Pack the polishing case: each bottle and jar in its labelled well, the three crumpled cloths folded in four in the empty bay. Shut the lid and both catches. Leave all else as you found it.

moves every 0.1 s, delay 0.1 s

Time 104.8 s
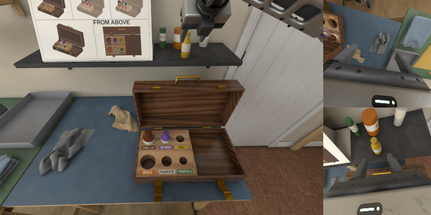C545 R521533367494574567600500509056e586517299 L401546293500600500400500498110e367523237 E500545

R499513522
R498513521
R498511519
R498510516
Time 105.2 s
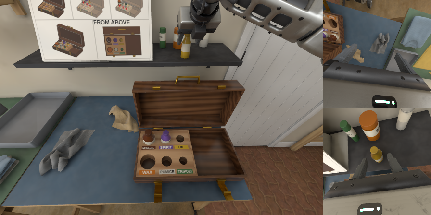C545 R521539377494574566600500509056e581519301 L401546293500600500400500498110e367523237 E500545

R499507511
R500504507
hold
R500501501
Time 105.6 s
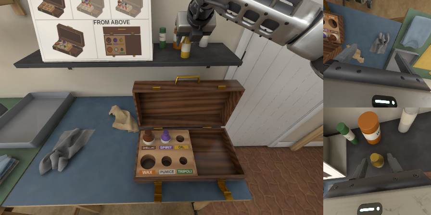C545 R520542381494574567600500509056e579521302 L401546293500600500400500498110e367523237 E500545

hold
R500500500
R500499500500500500495
hold
R500500500500500500495
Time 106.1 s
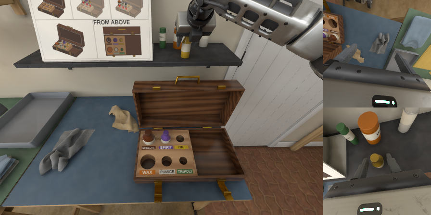C545 R520542381494574567600500509051e578521302 L401546293500600500400500498110e367523237 E500545

hold
R500500500500500500495
hold
R500500500500500500495
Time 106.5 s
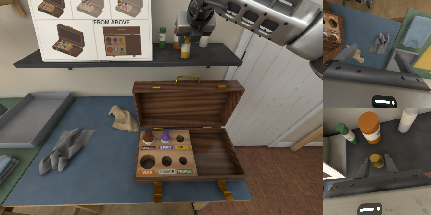C545 R520542381494574567600500509041e578521302 L401546293500600500400500498110e367523237 E500545

hold
R500500500500500500495
hold
R500500500500500500495
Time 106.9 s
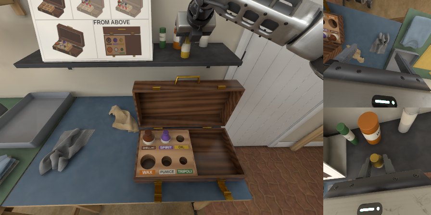C545 R520542381494574567600500509033e578521302 L401546293500600500400500498110e367523237 E500545

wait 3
R500498499
R500496498
R500492496
R501490492500499500500
R502489483500497500500
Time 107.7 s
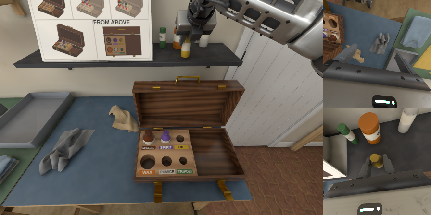C545 R520540380494574567600500509032e579520302 L401546293500600500400500498110e367523237 E500545

R502490475500495500500
R502493467500493500500
R502496462500492500500
R503498459500490500500
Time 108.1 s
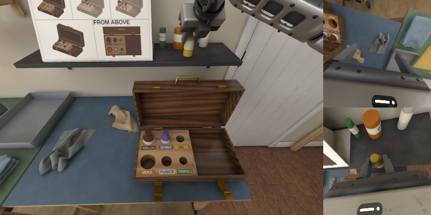C545 R521536370489574566599500516032e586519299 L401546293500600500400500498110e367523237 E500545

R502500458499488500500
R502502457499487500500
R502505457500486500500e527504480
R501506457500485500500
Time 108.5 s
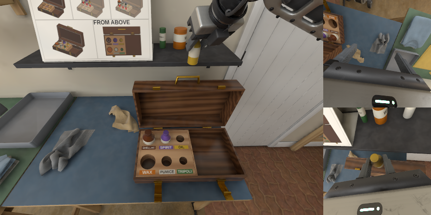C545 R522536352479574564595500532032e597521292 L401546293500600500400500498110e367523237 E500545

R501506458499484500500
R500510463499484500500
R500516468499484500500
R498524476500484500500
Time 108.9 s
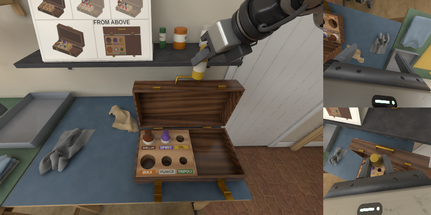C545 R523539334465574557585500553032e607524284 L401546293500600500400500498110e367523237 E500545

R496531484500485500500
R495537491500485500500
R495541494500485500500
R495542496500487500500
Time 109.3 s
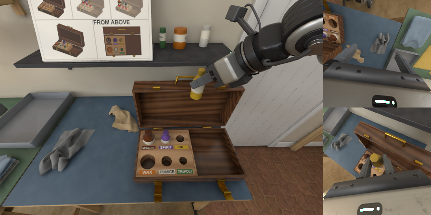C545 R522552326452574547570499571032e613531277 L401546293500600500400500498110e367523237 E500545

R495542497500489500500e503514493
R495542499500491500500
R495541501500494500500
R495541503
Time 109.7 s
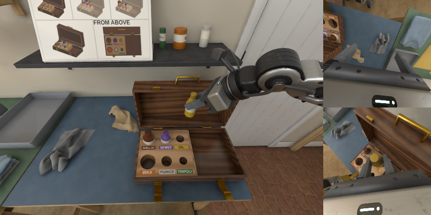C545 R519571325445574538557499583032e615539273 L401546293500600500400500498110e367524237 E500545

R495541504500499500500
R496539504
R497536504
R498533503
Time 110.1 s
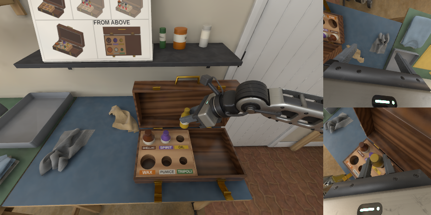C545 R517589326444574537554500584032e613547274 L401546293500600500400500498110e367524237 E500545

R499530502e496510501
R499526500
R500523500
R500521500
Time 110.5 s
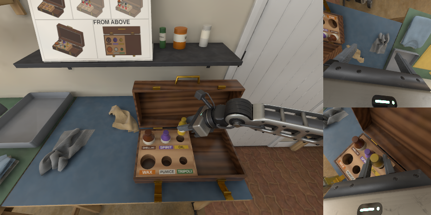C545 R516602327444574537554499584032e611552274 L401546293500600500400500498110e367523237 E500545

R500518500
R500512500
R500508500
hold
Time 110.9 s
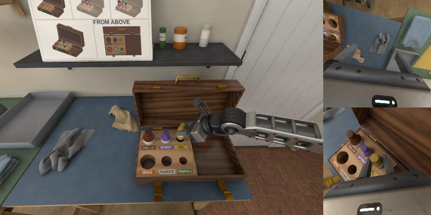C545 R516610327444574537554499584032e610555273 L401546293500600500400500498110e367523237 E500545

hold
hold
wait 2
R501501500
R501502500
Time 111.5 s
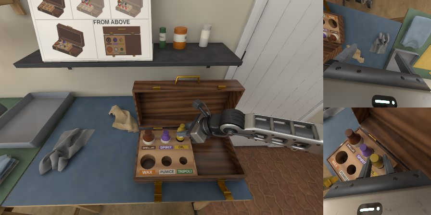C545 R516611327444574537554499584032e609556273 L401546293500600500400500498110e367523237 E500545

R500504500499500500500
R500505499
R500506499
R501506500
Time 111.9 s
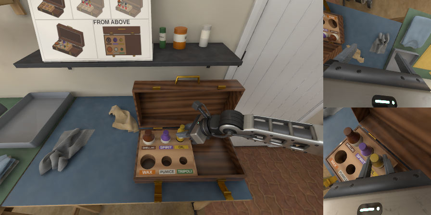C545 R516613327444574536554500584032e609556273 L401546293500600500400500498110e367523237 E500545

R500505500
R500505500
R500506500
R500506500
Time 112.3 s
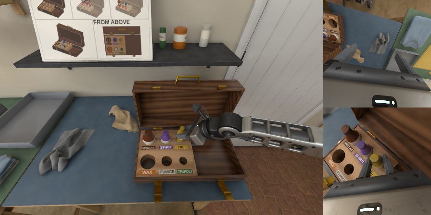C545 R517615327444574536554500584032e609557273 L401546293500600500400500498110e367523237 E500545

R500506500
R500505500
R500505500
R500505500
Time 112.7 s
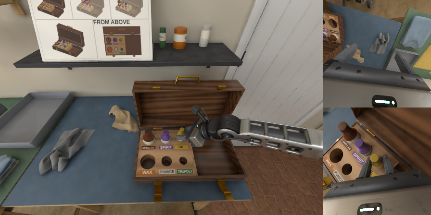C545 R517618327444574536554500584032e608559273 L401546293500600500400500498110e367523237 E500545

R500506500
R500506500
R500505499
R500505499
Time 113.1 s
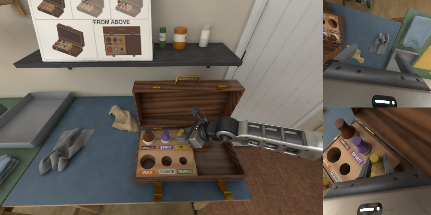C545 R516620327444574536554500584032e608560273 L401546293500600500400500498110e367523237 E500545

R500506500
R500506500
R500504500
R500503500
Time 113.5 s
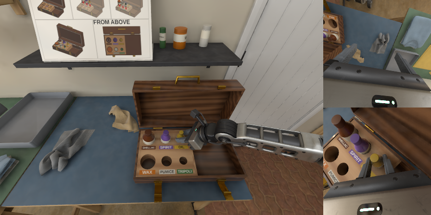C545 R516623327444574536554500584032e607561273 L401546293500600500400500498110e367523237 E500545

R500502500
hold
hold
R500500500500500500513
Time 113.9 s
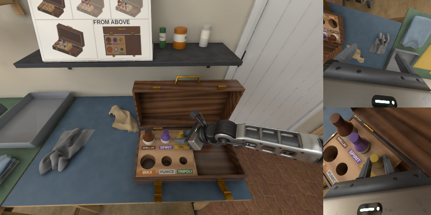C545 R516624327444574536554500584032e607561273 L401546293500600500400500498110e367523237 E500545

hold
hold
hold
R501497499
R502492499
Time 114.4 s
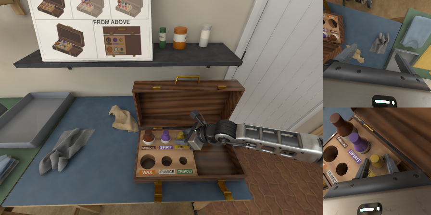C545 R516624327444574536554500584045e607561273 L401546293500600500400500498110e367523237 E500545

R505486498e506489499
R506480496e509486497
R507475495e510486495
R507471495500500501503e511484494
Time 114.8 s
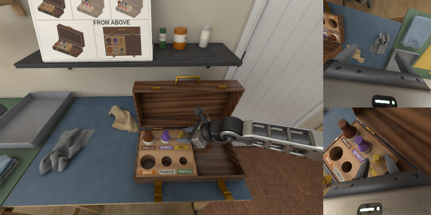C545 R519617326444574536554500584045e610558272 L401546293500600500400500498110e367524237 E500545

R507468496500502501500
R506465498500504500503
R505461499500507500500
R503457501501509501506
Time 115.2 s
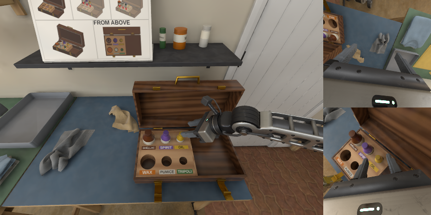C545 R522602324445574539558500582051e614551269 L401546293500600500400500498110e367524237 E500545

R502455502501511501500
R501454503501512501506e500485507
R501453503501512501500
R501453503501512500505
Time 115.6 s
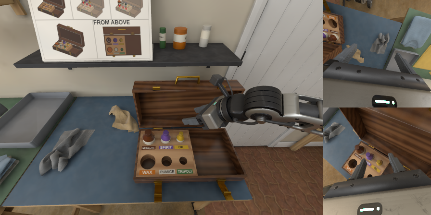C545 R523581325451572549571500570063e616545270 L401546293500600500400500498110e367523237 E500545

R501453502500512501500
R501453503501512501505
R502454505501512501500
R501456509501512501500
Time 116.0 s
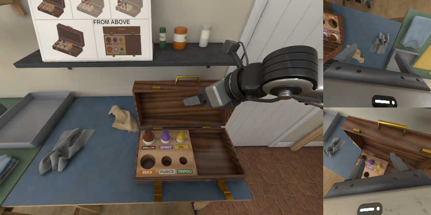C545 R523561326461571558583500556073e613539275 L401546293500600500400500498110e367523237 E500545

R501461516500512500500e485478521
R500466524500511500500
R500470532501511500500
R499473537500510500503
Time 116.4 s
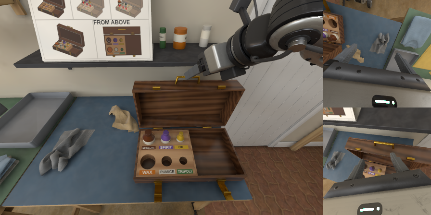C545 R523544335471571564591501541073e607530284 L401546293500600500400500498110e367523237 E500545

R499475540500510500500
R499476541501510500500
R499476541501510500500
R499477541500510500500
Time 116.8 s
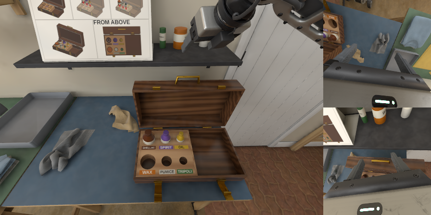C545 R523533352481571568597501526076e597525293 L401546293500600500400500498110e367523237 E500545

R499483542500508500500
R498489543501506500500
R496497544501504500500
R495503545
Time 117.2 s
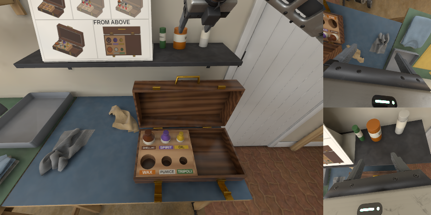C545 R522526371489571569599501515076e585519299 L401546293500600500400500498110e367523237 E500545

R495508543
R495511540
R496512535
R496513530501500500500
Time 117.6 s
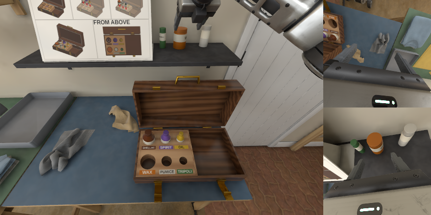C545 R520530389490571569599501514076e574519304 L401546293500600500400500498110e367523237 E500545

R497513526
R497513523
R497513521
R497513521
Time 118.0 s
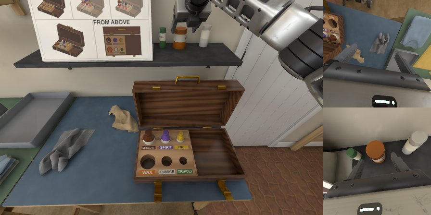C545 R518535400490571570599501514076e565520306 L401546293500600500400500498110e367523237 E500545

R497512519
R498510515
R499507511
R499504507
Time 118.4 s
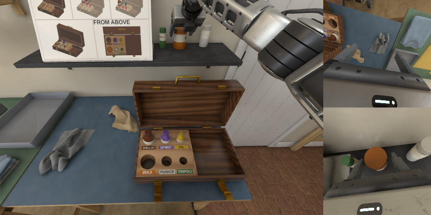C545 R517540407490571570599501514076e556521307 L401546293500600500400500498110e367523237 E500545

R499501503
hold
hold
hold
R500500500500500500495
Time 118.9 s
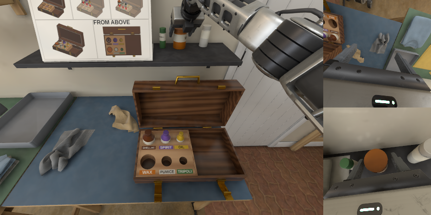C545 R517541408490571570599501514076e553520307 L401546293500600500400500498110e367523237 E500545

hold
R500500500500500500495
hold
R500500500500500500495
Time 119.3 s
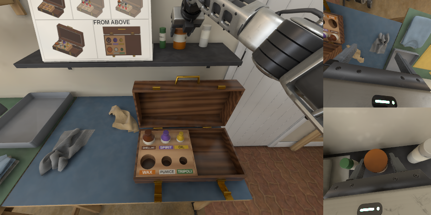C545 R517541408490571570599501514066e553520307 L401546293500600500400500498110e367523237 E500545

hold
R500500500500500500495
hold
R500500500500500500495
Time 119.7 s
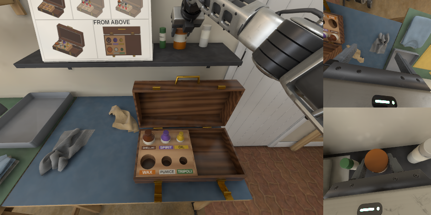C545 R517541408490571570599500514057e553520307 L401546293500600500400500498110e367523237 E500545

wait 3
R500498500
R500496499
R500492496
R501490491
R501490483500498500500
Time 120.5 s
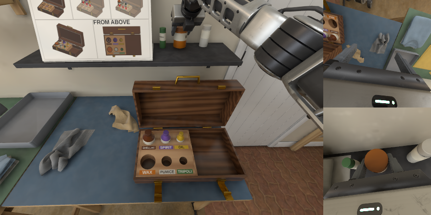C545 R517539407490571570599501514057e553520307 L401546293500600500400500498110e367523237 E500545

R502491475500497500500
R503494467500496500500
R503496461500495500500
R503497457500495500500
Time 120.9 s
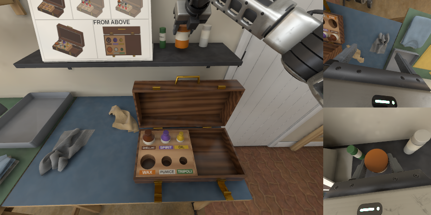C545 R518536395486571570598500519057e567521306 L401546293500600500400500498110e367523237 E500545

R502497456499495500500
R502498457499494500500
R502498457500494500500
R501499457500493500500
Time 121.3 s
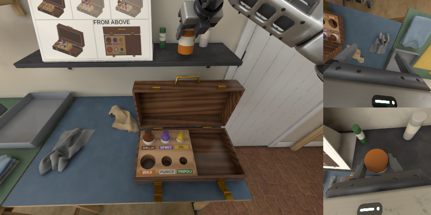C545 R519534376481571568596500527057e582524301 L401546293500600500400500498110e367523237 E500545

R498499457499491500500
R496501457499489500500
R494504457500487500500
R492504457500486500500
